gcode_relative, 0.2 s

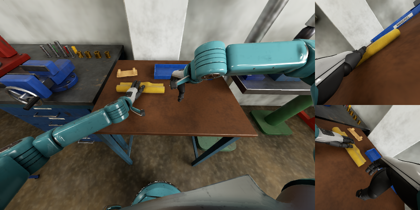R 487 -165 945, 0 0 -100, 100 4 0, 62, tips 15 8 124, 21 85 125, 4 85 125. L 593 10 825, 38 -21 -90, -89 18 -42, 29, tips 56 -104 73, 27 -143 97, 5 -153 102. Base. Camera 179 -16 1269, 62 -13 -78, -20 -98 0

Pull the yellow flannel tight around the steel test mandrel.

T1 G91 G1 X0.0 Y0.0 Z0.0 A0.0 B0.0 C0.0 S62.2
T2 G91 G1 X0.1 Y0.0 Z1.8 A0.0 B0.0 C0.0 S30.4
